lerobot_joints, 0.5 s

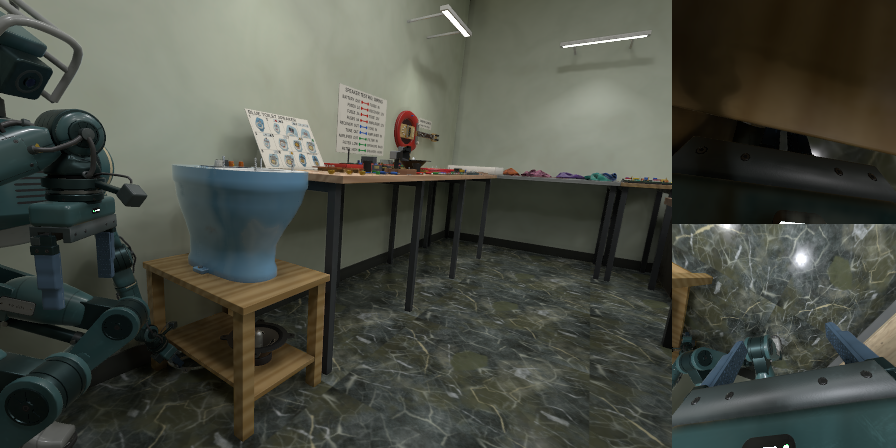R joints 57 66 -38 126 93 -115 55, 346 -298 657, -1 0 -100, 0 -100 0, 110. L joints 4 21 -55 16 -63 -20 165, 212 468 43, 36 43 -83, 75 -67 -1, 10. Torso joints 25. Base. Camera 643 -798 846, 13 98 -18, 99 -12 5
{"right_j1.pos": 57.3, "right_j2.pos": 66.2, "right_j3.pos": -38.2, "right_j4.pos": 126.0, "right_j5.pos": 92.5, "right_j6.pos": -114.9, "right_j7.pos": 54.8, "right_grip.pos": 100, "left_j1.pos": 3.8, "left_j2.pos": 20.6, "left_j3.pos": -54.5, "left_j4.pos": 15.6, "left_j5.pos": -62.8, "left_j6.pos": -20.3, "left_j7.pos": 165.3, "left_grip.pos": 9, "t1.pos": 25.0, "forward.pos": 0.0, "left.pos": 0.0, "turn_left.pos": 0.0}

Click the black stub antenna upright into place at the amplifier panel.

{"right_j1.pos": 57.3, "right_j2.pos": 66.2, "right_j3.pos": -38.2, "right_j4.pos": 126.1, "right_j5.pos": 92.5, "right_j6.pos": -114.9, "right_j7.pos": 54.8, "right_grip.pos": 100, "left_j1.pos": 4.0, "left_j2.pos": 20.5, "left_j3.pos": -54.0, "left_j4.pos": 15.2, "left_j5.pos": -61.9, "left_j6.pos": -19.4, "left_j7.pos": 164.4, "left_grip.pos": 0, "t1.pos": 25.0, "forward.pos": 9.0, "left.pos": -8.6, "turn_left.pos": 0.0}
